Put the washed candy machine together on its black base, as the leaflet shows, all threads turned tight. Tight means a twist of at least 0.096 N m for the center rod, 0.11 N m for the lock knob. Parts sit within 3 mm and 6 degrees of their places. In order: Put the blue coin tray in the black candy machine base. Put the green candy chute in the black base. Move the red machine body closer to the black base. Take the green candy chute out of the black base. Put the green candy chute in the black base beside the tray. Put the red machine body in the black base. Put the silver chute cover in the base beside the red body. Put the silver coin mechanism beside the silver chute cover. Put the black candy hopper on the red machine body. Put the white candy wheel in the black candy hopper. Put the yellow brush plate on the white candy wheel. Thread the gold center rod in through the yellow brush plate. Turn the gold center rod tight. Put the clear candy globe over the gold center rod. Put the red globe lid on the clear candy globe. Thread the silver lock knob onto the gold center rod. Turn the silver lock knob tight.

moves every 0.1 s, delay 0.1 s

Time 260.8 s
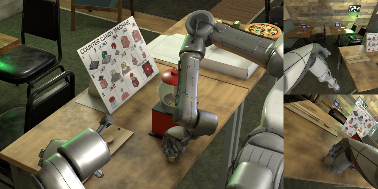C532 R525769565498600502432497573022t515531634i525569635m507569635r488564631e551666611 L459679451522584550591500459104t509510633i525388635m506387635r489387631e512695367

R501471501t501513497
R501472500t501512497e506474500
R502479500t501513496
R501487500t501514496i498491497
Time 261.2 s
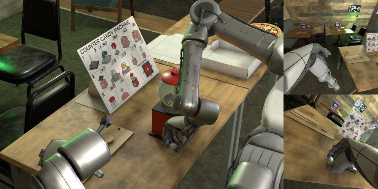C532 R525758565498600503432497573022t515531634i526569636m507569635r488564631e553656611 L459679451522584550591500459104t509510633i525388635m506387635r489387631e512695367

R501494500t501514496
Rt501514496i498490497m500496498
Rt501514496
Rt501514496
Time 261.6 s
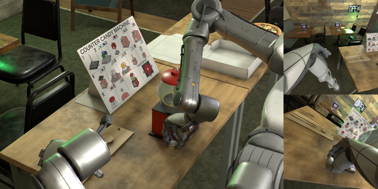C532 R525756565498600502432497573022t515532634i525569635m507569635r488564631e554653611 L459679451522584550591500459104t509510633i525388635m506387635r489387631e512695367

R501496500t501514496m500496499
R501490501t501514496
R501480502t501514496
R500467503500499500500t501514496
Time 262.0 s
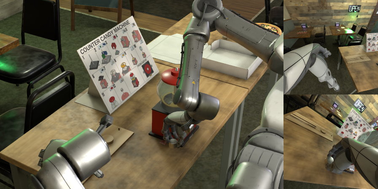C532 R525754566498600503432497573022t515532634i525569635m507569635r488564631e555652612 L459679451522584550591500459104t509510633i525388635m506387635r489387631e512695367

R499456505500498500500t501514496
R499450507500498500500t501515496i499489497
R499447508500497500500t501516495m500495498
R498447511499496500500t501518495i499488496e541462509
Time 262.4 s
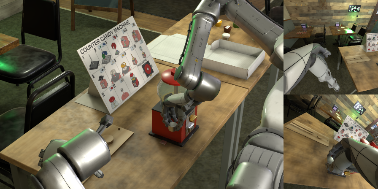C532 R524735568498600503430497571022t515532634i525569636m507569635r488564631e564637614 L459679451522584550591500459104t509510633i525388635m506387635r489387631e512695367

R496448515499495500500t501519495i498487496m499494498r500499500
R496449519500495500500t501518495
R495451522500493500500t501518494
R495453526500491500500t501518494m500494498
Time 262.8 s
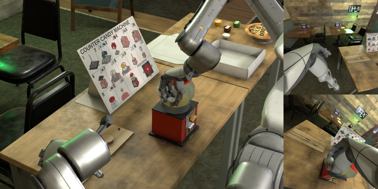C532 R522712574498600502425497566021t515532634i525569635m506569635r489563631e584623619 L459679451522584550591500459104t509510633i525388635m506387635r489387631e512695367

R497458531500490500500t501518494
R499463535499488501500t501518495
R503471539499485501500t501518495
R509480544500483501500t501518495e555517517
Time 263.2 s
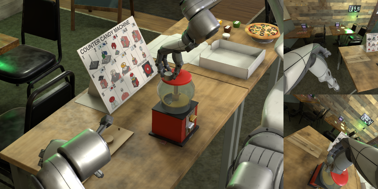C532 R520695588497600501415497552021t516532634i525569636m506569635r488563631e606622627 L459679451522584550591500459104t509510633i525388635m506387635r489387631e512695367

R516490543500482500500t501518494e553520514
R520498539500483500500t500518494
R520505532500486501500t500518494
R516510523500490501500t500518495
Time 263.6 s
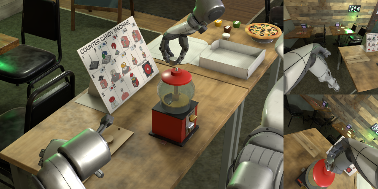C532 R526692605497600500404497529021t516532634i525569636m506569635r488563631e629630634 L459679451522584550591500459104t509510633i525388635m506387635r489387631e512695367

R511512512500494500500t500518495
R505511504500497500500t500518495
R502508501t500518494
Rt500518494
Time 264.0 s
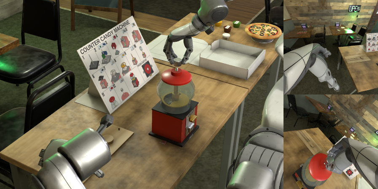C532 R530697610497600500402497521021t515532634i525569635m506568635r488563631e637636635 L459679451522584550591500459104t509510633i525388635m506387635r489387631e512695367

Rt500518494
Rt500518495
Rt500518495
Rt500518495
R501500500499500500500t500518494
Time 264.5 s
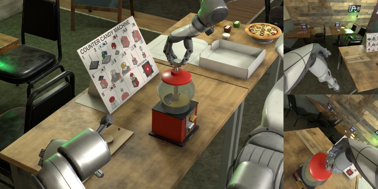C532 R530697610497600500402497521021t515532634i525569635m506568635r488563631e637636636 L459679451522584550591500459104t509510633i525388635m506387635r489387631e512695367

R501500500498500500500t500518494
R501500501498500500500t500518494
R501501501498500501500t500518495
R502502500t499518495
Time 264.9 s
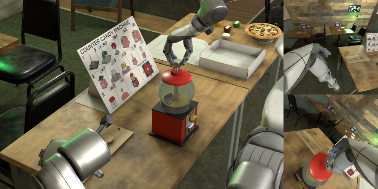C532 R530698610497600498402497521021t516532634i525569635m506568635r488563631e637637636 L459679451522584550591500459104t509510633i525388635m506387635r489387631e512695367

R502503500t499518495
R501505500t499518495
R501506499t499518494
R501506500t499518494
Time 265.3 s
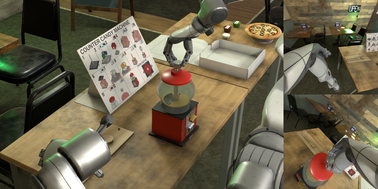C532 R530699610496600497402497521021t515532634i525569635m506568635r488563631e638637636 L459679451522584550591500459104t509510633i525388635m506387635r489387631e512695367

R502505500t499518494
R502504500t499518495
Rt499518495
Rt499518495
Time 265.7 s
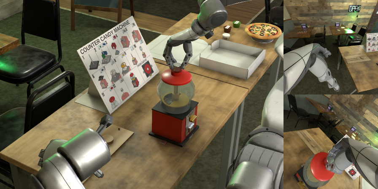C532 R529701610496600497402497521021t516532634i525569635m506568635r488563631e637638636 L459679451522584550591500459104t509510633i525388635m506387635r489387631e512695367

Rt499518495
Rt499518495
Rt499518495
R502502500500505499500t499517495
R502502500500514499500t499517495
R502503499500527499500t498517495e481485496
